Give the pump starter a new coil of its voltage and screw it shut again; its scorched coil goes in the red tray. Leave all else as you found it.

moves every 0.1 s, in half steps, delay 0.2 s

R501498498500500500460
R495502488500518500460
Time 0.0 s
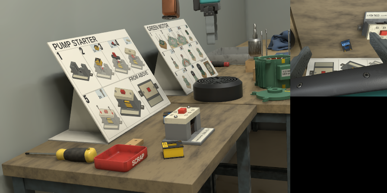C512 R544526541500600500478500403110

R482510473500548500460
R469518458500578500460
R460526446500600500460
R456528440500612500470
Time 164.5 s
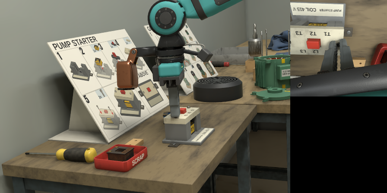C512 R513564498500600499471499404007

R502496501503632499500
R502496501503632499500
R500496500501632498500
R500496500500632500500
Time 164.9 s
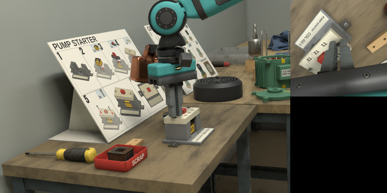C512 R513564498500600500410500457007

R500496500500634500500
R500496500500634500500
R500496500500632500500
R500496500500632500500
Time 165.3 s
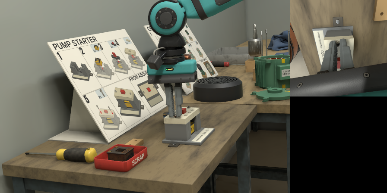C512 R513564498500600500408500538007

R500496500500632500500
R500496500500626500500
R500496500500586500500
R500496500500542500500
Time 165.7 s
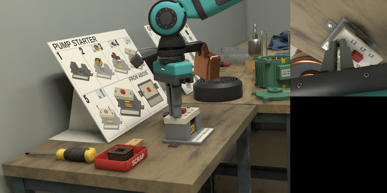C512 R513564498500600500466500594007

hold
hold
hold
R502498501500500500500
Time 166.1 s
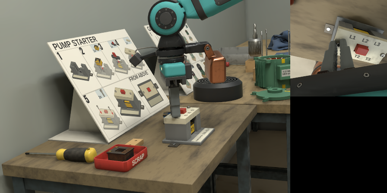C512 R513564498500600500493500600007

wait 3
R500498500500454500510
R500496500500410500508
R500496500500378500500
R503496499499370502500
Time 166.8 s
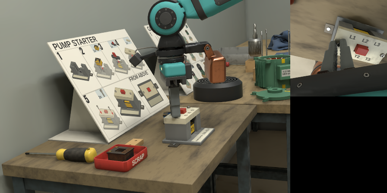C512 R513564498501600500487500599010

R503498499499368502500
R503498499499368502500
R502498501502368501500
R502498501502368501500
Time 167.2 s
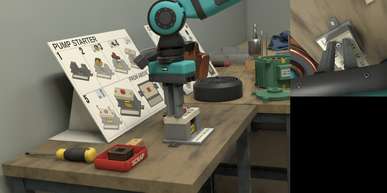C512 R512564498500600499421501561015

R503498499502366501500
R503498499500366500500
R503496499499368502500
R502496501499368502500
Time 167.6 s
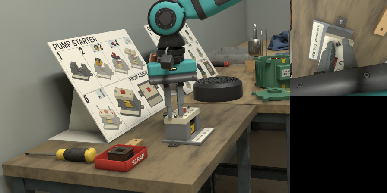C512 R512564498500600500402501483015

R502496501499368502500
R502498501500368500500
R502498501500368500500
R502498501500368500500
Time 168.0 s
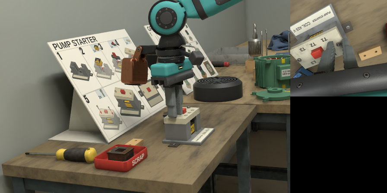C512 R513564498500600500447500415015

R503498499500366500500
R503498499500366500500
R501498498498368499500
R500498500498368499500
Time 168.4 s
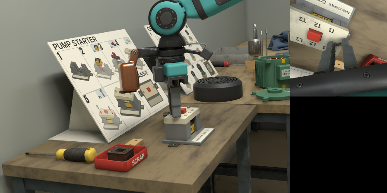C512 R513564498500600501527501404015

R502498501498368499500
R502498501500368500500
R502496501500368500500
R500496500500368500500
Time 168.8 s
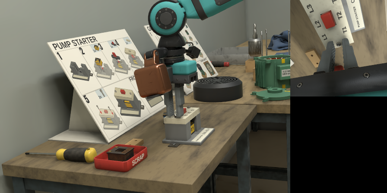C512 R512564498500600500589500455015

R502498501500366500500
R503498499500366500500
R503498499500368500500
R501498498500372500500
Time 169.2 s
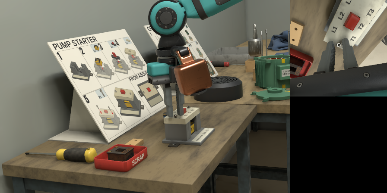C512 R512564498500600500594500535015

R500498500501410498500
R502498501501458498485
R502498501500528500500
R503498499500584500500
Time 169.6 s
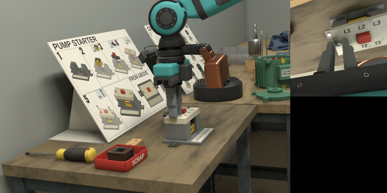C512 R512564498500600500543500590015

R503498499500620500500
R503498499500632500500
R503498499500634500500
R503498499500634500500
